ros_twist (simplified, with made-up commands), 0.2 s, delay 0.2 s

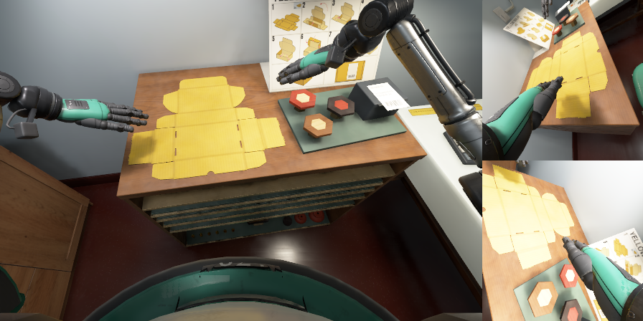R 527 -180 995, -4 -17 -98, 71 69 -15, 29, tips 55 104 74, 27 142 99, 4 153 102, -17 145 98, -39 121 88. L 447 352 914, -1 3 -100, -56 83 3, 28, tips 56 -104 75, 26 -141 101, 4 -153 102, -18 -145 98, -39 -121 88. Base. Head 0 54. Camera 97 0 1358, 53 0 -85, 0 -100 0

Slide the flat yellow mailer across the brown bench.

right_twist: {linear: {x: -0.003, y: 0.037, z: -0.135}, angular: {x: 0.24, y: 0.06, z: 0.71}}
right_gripper: {position: 0.030}
right_thumb: {thumb_x: 0.000, thumb_y: 0.000, thumb_z: 0.000}
right_index: {index_x: 0.000, index_y: 0.000, index_z: 0.000}
right_middle: {middle_x: 0.000, middle_y: 0.000, middle_z: 0.000}
right_ring: {ring_x: 0.000, ring_y: 0.000, ring_z: 0.000}
right_little: {little_x: 0.000, little_y: 0.000, little_z: 0.000}
left_twist: {linear: {x: 0.000, y: 0.000, z: 0.000}, angular: {x: 0.00, y: 0.00, z: 0.00}}
left_gripper: {position: 0.029}
left_thumb: {thumb_x: 0.000, thumb_y: 0.000, thumb_z: 0.000}
left_index: {index_x: -0.001, index_y: -0.010, index_z: -0.006}
left_middle: {middle_x: 0.000, middle_y: 0.000, middle_z: 0.000}
left_ring: {ring_x: 0.000, ring_y: 0.000, ring_z: 0.000}
left_little: {little_x: 0.000, little_y: 0.000, little_z: 0.000}
cmd_vel: {linear: {x: 0.000, y: 0.000}, angular: {z: 0.00}}
head: {pan: 0.00, tilt: 0.00}
